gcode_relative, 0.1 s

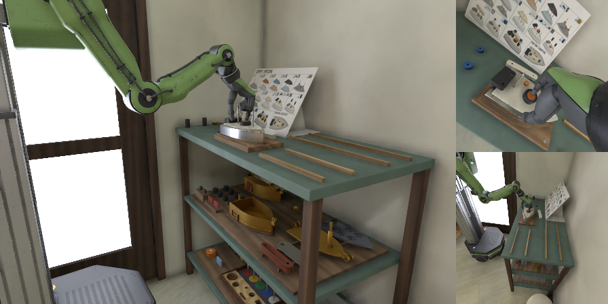R 588 -148 897, -9 1 -100, 100 1 -9, 29, tips 15 17 124, 15 78 126, 6 44 74, -10 40 66. Base. Camera -17 -1010 1050, 52 81 -26, 84 -54 -1

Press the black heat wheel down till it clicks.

G91 G1 X-0.6 Y0.1 Z2.3 A0.0 B0.0 C0.0 S28.7
M100 (index) 0.1 -1.3 -0.1
